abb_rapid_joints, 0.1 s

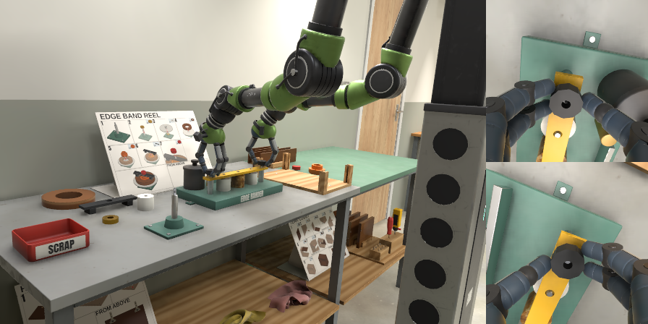R joints -7 6 77 18 -46 151, 556 -141 107, 0 0 -100, -89 -46 0, 29, tips 0 -23 145, 12 22 146, -12 23 146. L joints -15 7 76 -18 -46 -152, 556 119 108, 0 0 -100, 100 9 0, 25, tips 0 22 146, 12 -20 147, -12 -20 147. Torso joints 837. Base. Camera -314 972 380, 64 -74 -19, -75 -66 5
T_ROB_R: MoveAbsJ [-6.7,6.2,77.0,18.2,-46.2,151.2], vmax, fine, tool0;
T_ROB_R: g_MoveTo 28.9;
T_ROB_R: Set_thumb [0.0,-23.4,144.9];
T_ROB_R: Set_index [11.5,22.4,146.0];
T_ROB_R: Set_middle [-11.5,22.9,145.9];
T_ROB_L: MoveAbsJ [-15.1,6.9,76.2,-18.0,-46.1,-151.7], vmax, fine, tool0;
T_ROB_L: g_MoveTo 25.0;
T_ROB_L: Set_thumb [0.0,22.0,145.8];
T_ROB_L: Set_index [11.5,-20.2,146.9];
T_ROB_L: Set_middle [-11.5,-20.0,147.1];
Set_torso [836.7];
Set_base [0.0,0.0,0.0];

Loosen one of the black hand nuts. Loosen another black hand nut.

T_ROB_R: MoveAbsJ [-5.6,6.8,76.2,23.7,-48.8,141.6], vmax, fine, tool0;
T_ROB_R: g_MoveTo 21.8;
T_ROB_R: Set_thumb [0.0,-21.8,145.2];
T_ROB_R: Set_index [11.5,20.1,146.5];
T_ROB_R: Set_middle [-11.5,19.1,146.3];
T_ROB_L: MoveAbsJ [-16.1,7.5,75.4,-23.5,-48.7,-142.0], vmax, fine, tool0;
T_ROB_L: g_MoveTo 7.8;
T_ROB_L: Set_thumb [0.0,8.4,139.7];
T_ROB_L: Set_index [11.5,-9.9,142.9];
T_ROB_L: Set_middle [-11.5,-10.3,143.1];
Set_base [0.2,0.1,0.0];
